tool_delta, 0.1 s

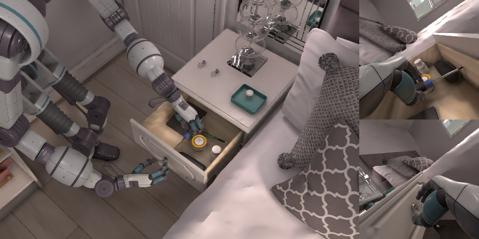R -130 1462 772, 63 23 74, 78 -24 -58, 46, tips 22 24 153, 33 91 154, 9 91 154. L 15 1449 941, 20 97 -16, -77 26 59, 25, tips 21 -34 153, 32 -78 154, 9 -80 154. Base. Camera 2018, -2 82 57, 100 3 0

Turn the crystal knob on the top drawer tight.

R499500501495516490501t500500500i500501500m500500500 L502500500500500500485t505462485i499518493m499517493 B500500500
